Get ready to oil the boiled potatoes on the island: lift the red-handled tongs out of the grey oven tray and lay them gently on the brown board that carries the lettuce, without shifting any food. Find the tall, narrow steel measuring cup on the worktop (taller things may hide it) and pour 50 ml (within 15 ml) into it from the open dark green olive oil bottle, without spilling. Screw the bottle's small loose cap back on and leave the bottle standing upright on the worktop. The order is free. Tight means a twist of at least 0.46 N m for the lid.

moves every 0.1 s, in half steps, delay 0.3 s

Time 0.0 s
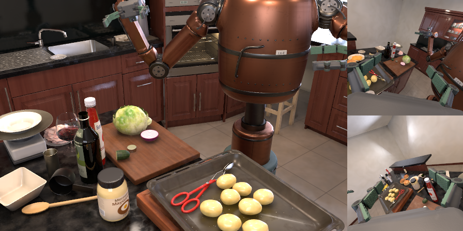C527 R455567578492512401403523511138e485641659 L609581501406516530530497595138e717606548

hold
R500504500e500502510 L500504500
R500514500e503508528 L500514500e503512500
R500528500e504518544 L500530500e503526500
R501546502e508532551 L500546500e506540501
R501562502e513546552 L500562500e504554502
R500570500e516554545 L500570500e504560502
R502568499e513554538 L502568499e504560502
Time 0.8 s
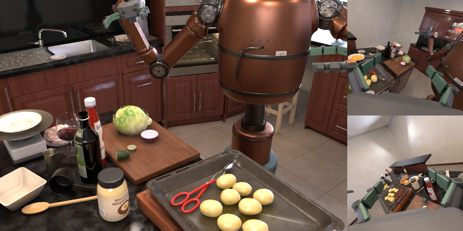C527 R455569578492512401403523511138e485642662 L609583500406516530530497595138e717608548

R500562500e507550530 L502562499e504558499
R500558500e503550525 L500558500e503558498
R500560500e503550525 L500560500e503560498
R500560500e502550523 L500560500e503560498
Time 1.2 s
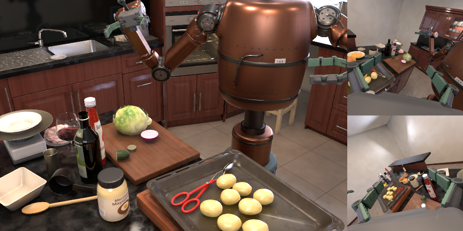C527 R455579578492512401403523511138e487649669 L609592500406516530530497595138e718616549

R500562500e503550525 L500562500e503560498
R500562500e505550524 L501562502e503560498
R500560500e505548524 L501560502e503558498
R500558500e503546525 L501556502e505556496
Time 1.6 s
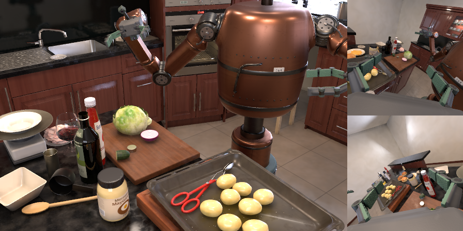C527 R455588578492512401403523511138e487657673 L609602500406516530530497595138e718625548

R501550502e499540526 L500550500e505554494
R501538502e494530526 L500538500e505544494
Re496514525
L501508502
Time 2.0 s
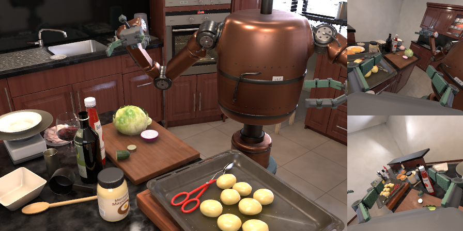C527 R455597578492512401403523511138e488665677 L609611500406516530530497595138e719634548

hold
hold
hold
R500502500
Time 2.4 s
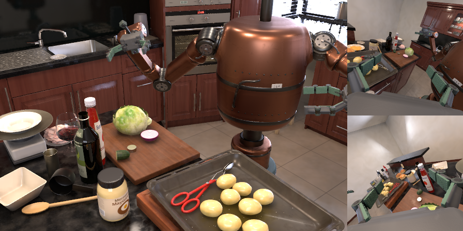C527 R455602578492512401403523511138e487668681 L609616500406516530530497595138e720640547

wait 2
R502498496
R505492489497498500500
R508484477492494499500e489500488
R513472463486490498500e485500479
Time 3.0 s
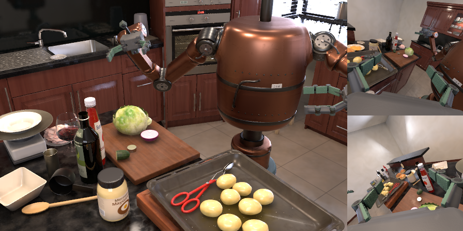C527 R455602578492512401403523511138e488668681 L609616501406516530530497595138e720640547

R518462447480486497500e479500471
R523448434475484496500e472498461
R530438422471482494500e466496450
R534428411465480493500e462496441
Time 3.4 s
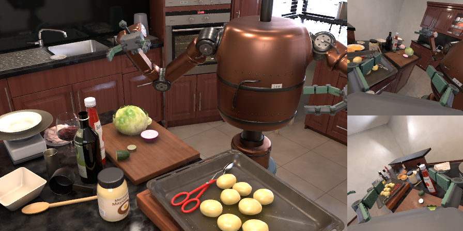C527 R456601576494509401403524508138e486668680 L609616501406516530530497595138e720640547

R540420405463478490500e456492433
R544412397462478488500e453490425
R546408393459478485500e451484419
R546404390459478481500e451480412
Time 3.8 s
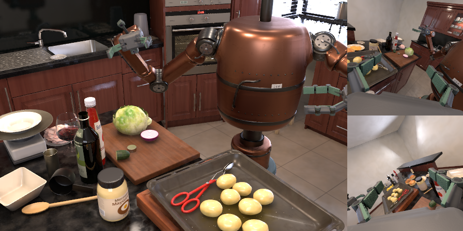C527 R460592565504496400404527495138e481667673 L609616501406516530530497595138e720640547

R547406387459480478500e451476409
R544408384461482474500e451470405
R539416380466486470500e452462404
R534424379469492468500e454454405
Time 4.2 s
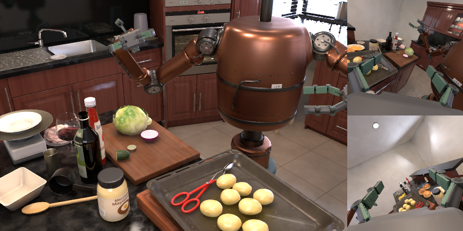C527 R467578548515475404408531478138e473664661 L609616501406516530530497595138e720640547

R527436377474496467500e456448406
R520450377479502468500
R510466374485508469500
R500482377490514470500e462428421 L500500500
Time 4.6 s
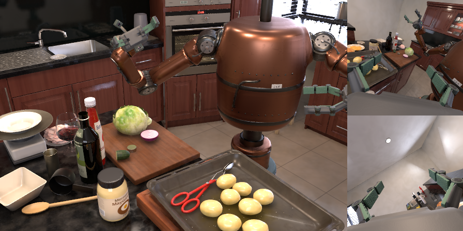C527 R473565530518456412415538463138e466659647 L609616501406516530530497595138e720640547

R490498381496520471500e464422427
R479512389500526473500e466416436
R466526399502532476500e467414445
R453536411506538481500e470410452
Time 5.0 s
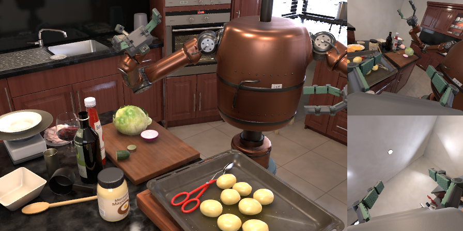C527 R476558509507444417422549461138e459647629 L609616500406516530530497595138e720640547

R440544425508542484500e476414456
R431546442511546487500e479414464
R423548459510548490500e482418469
R416546477510550493500e484422477
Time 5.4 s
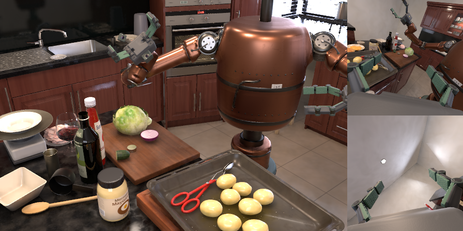C527 R472560495490445417424558471138e455639622 L609616500406516530530497595138e720640547

R414544491509550496500e485426483
R414538503508548497500e489434485
R416532514507546500500e492440489
R422526522506542501500e494448492
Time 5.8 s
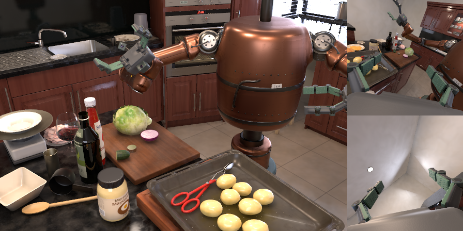C527 R460568486464450421423563494138e452624616 L609616500406516530530497595138e720640547

R431520528504538502500e495456494
R438516527503534500500e496464495
R452512525503528500500e498472497
R464506521501522502500e499480496
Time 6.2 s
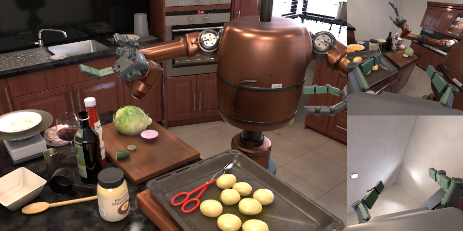C527 R448573488448452429424563513138e451617615 L609616500406516530530497595138e720640547

R476504515501514502500e499486498
hold
hold
R497500502
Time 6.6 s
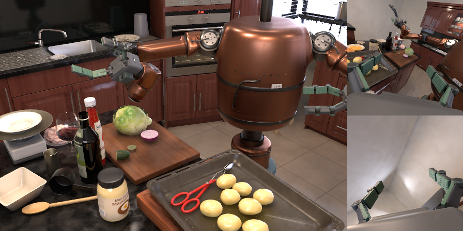C527 R440575491438453437426562526138e450612615 L609616500406516530530497595138e720640547

hold
hold
hold
R500506500505504494468
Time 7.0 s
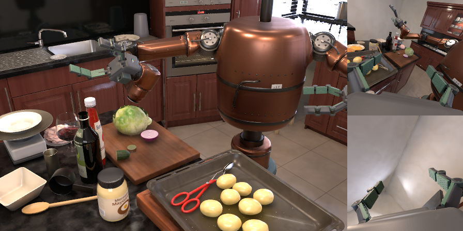C527 R438575492436452439427562528138e450611615 L609616500406516530530497595138e720640547

R498514501509510486500
R495522504515516477500
R494530505518522470500
R491536504523524466500
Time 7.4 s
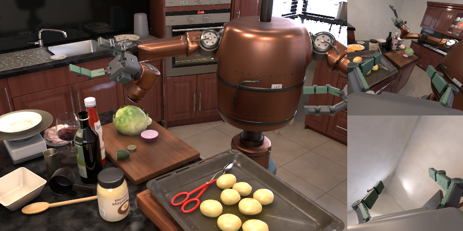C527 R438576493436453439427562529136e450611615 L609616500406516530530497595138e720640547

R494542505525526462500
R492542506526526461500
R494542505526526461500
R494542505526526461500
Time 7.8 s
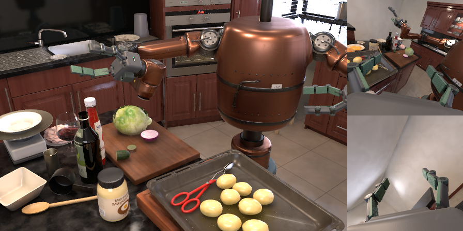C527 R437580493425467443439568541106e451613611 L609616501406516530530497595138e720640547

R494542505526526461500
R494542505525526460500
R495542506525526460500
R493540507525528460500
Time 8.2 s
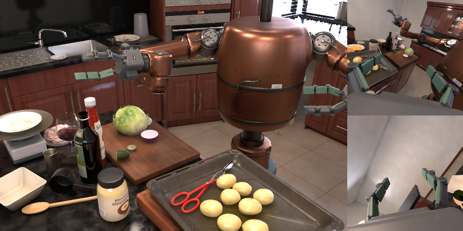C527 R435586494413491451460572557106e454615602 L609616501406516530530497595138e720640547

R493540507526528461500
R493540507526528461500
R496540505526526461500e533478439
R498540504526524461500e515418462
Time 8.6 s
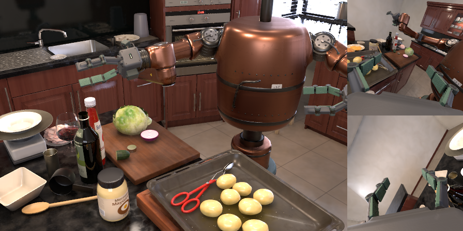C527 R434592494408515464484569571106e458616592 L609616501406516530530497595138e720640547

R496540505525526462500e506376478
R493540510525528462500e505358489
R491540514525528460500e514374485 Le499500498
R491540514525528460500e524396478
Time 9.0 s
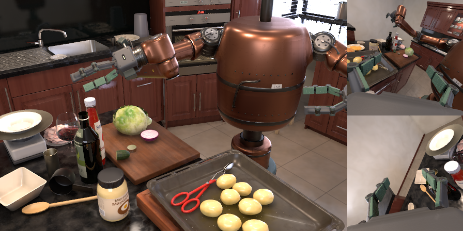C527 R433599495410538480507559580106e463612582 L609616500406516530530497595138e720640547

R493540510524526458500e533422467
R494538509524526458500e541434458
R494538509524526458500e548450450
R496538508523524461500e554460441
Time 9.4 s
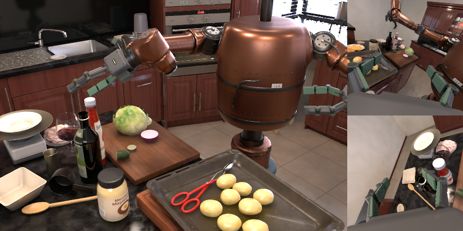C527 R432605496417556500530544585106e465592579 L609616501406516530530497595138e720640547

R496538508523524461500e562474435
R497550507523524464500e570496427
R497564507521524465500e584516415
R498588504516518474500e560536439
